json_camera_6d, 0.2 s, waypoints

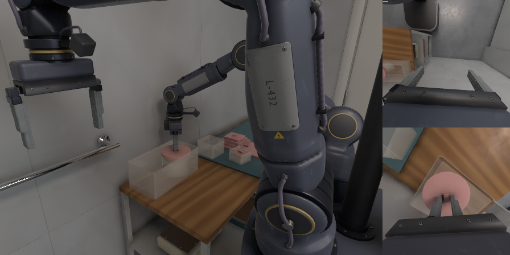R -66 78 999, 0 94 34, 10 34 -94, 21. L -221 5 420, 0 94 34, -63 26 -73, 110. Base. Camera 534, 0 -94 -34
{"right": {"position": [-0.066, 0.078, 0.999], "rotation": [0.995, -0.036, 0.095, 0.102, 0.339, -0.935], "gripper": 0.021}, "left": {"position": [-0.221, 0.005, 0.420], "rotation": [0.780, 0.213, -0.589, -0.626, 0.264, -0.734], "gripper": 0.110}, "base": [0.000, 0.000, 0.000]}

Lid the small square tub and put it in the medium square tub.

{"right": {"position": [-0.066, 0.076, 0.997], "rotation": [0.995, -0.036, 0.095, 0.102, 0.338, -0.935], "gripper": 0.028}, "left": {"position": [-0.221, 0.005, 0.420], "rotation": [0.780, 0.213, -0.589, -0.626, 0.264, -0.733], "gripper": 0.110}, "base": [0.000, 0.000, 0.000]}
